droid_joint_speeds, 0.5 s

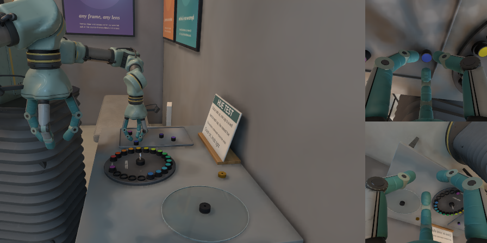R joints 96 67 -73 127 -125 135 85, 361 -321 254, 0 0 -100, -30 95 0, 39, tips 0 -28 147, 24 14 147, -24 14 147. L joints 80 49 -98 122 -133 96 14, 402 214 39, 0 0 -100, 85 -52 0, 27, tips 0 21 146, 19 -11 147, -19 -11 146. Torso joints 256. Base. Camera 676 -838 491, -7 94 -33, 99 9 5

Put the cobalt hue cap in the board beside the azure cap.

[0.00, 0.00, 0.00, 0.00, 0.00, 0.00, 0.00, 0.72, 0.000, 0.000, 0.000, 0.000, 0.000, 0.000, 0.000, 0.000, 0.000, -0.05, -0.02, -0.02, -0.03, -0.03, -0.04, -0.03, 0.88, 0.000, -0.009, 0.000, -0.011, 0.006, 0.000, 0.009, 0.004, 0.000, 0.000, 0.000, 0.000, 0.000]
